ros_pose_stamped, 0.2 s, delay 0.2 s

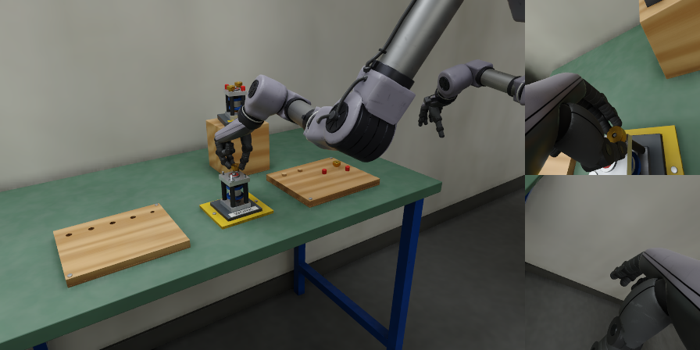R 612 -204 945, 4 -22 -98, 99 -12 7, 96, tips 15 -12 123, 26 105 124, 5 106 125, -16 106 122, -40 102 103. L 458 519 971, 0 1 -100, -74 -67 0, 18, tips 15 -30 124, 22 -63 125, 5 -63 125, -12 -41 57, -27 -39 52. Base. Camera -517 721 1365, 88 -25 -40, -28 -96 -3
right_pose: {position: {x: 0.6119, y: -0.2035, z: 0.9453}, orientation: {x: 0.745, y: 0.658, z: -0.055, w: 0.096}}
right_gripper: {position: 0.0960}
right_thumb: {thumb_x: 0.0150, thumb_y: -0.0121, thumb_z: 0.1231}
right_index: {index_x: 0.0259, index_y: 0.1054, index_z: 0.1244}
right_middle: {middle_x: 0.0050, middle_y: 0.1063, middle_z: 0.1253}
right_ring: {ring_x: -0.0161, ring_y: 0.1062, ring_z: 0.1217}
right_little: {little_x: -0.0397, little_y: 0.1020, little_z: 0.1032}
left_pose: {position: {x: 0.4578, y: 0.5186, z: 0.9709}, orientation: {x: -0.915, y: 0.404, z: 0.002, w: 0.002}}
left_gripper: {position: 0.0177}
left_thumb: {thumb_x: 0.0149, thumb_y: -0.0300, thumb_z: 0.1239}
left_index: {index_x: 0.0218, index_y: -0.0627, index_z: 0.1254}
left_middle: {middle_x: 0.0050, middle_y: -0.0626, middle_z: 0.1245}
left_ring: {ring_x: -0.0116, ring_y: -0.0415, ring_z: 0.0571}
left_little: {little_x: -0.0275, little_y: -0.0389, little_z: 0.0521}
base: {forward: 0.0000, left: 0.0000, turn_left: 0.000}

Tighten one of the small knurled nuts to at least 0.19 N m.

right_pose: {position: {x: 0.6120, y: -0.2035, z: 0.9453}, orientation: {x: 0.745, y: 0.657, z: -0.056, w: 0.097}}
right_ring: {ring_x: -0.0161, ring_y: 0.1062, ring_z: 0.1218}
left_pose: {position: {x: 0.4568, y: 0.5185, z: 0.9706}, orientation: {x: -0.686, y: 0.727, z: 0.001, w: -0.001}}
left_gripper: {position: 0.0028}
left_thumb: {thumb_x: 0.0164, thumb_y: -0.0442, thumb_z: 0.1192}
left_index: {index_x: 0.0209, index_y: -0.0541, index_z: 0.1229}
left_middle: {middle_x: 0.0050, middle_y: -0.0556, middle_z: 0.1217}
left_ring: {ring_x: -0.0116, ring_y: -0.0424, ring_z: 0.0562}
left_little: {little_x: -0.0273, little_y: -0.0394, little_z: 0.0516}
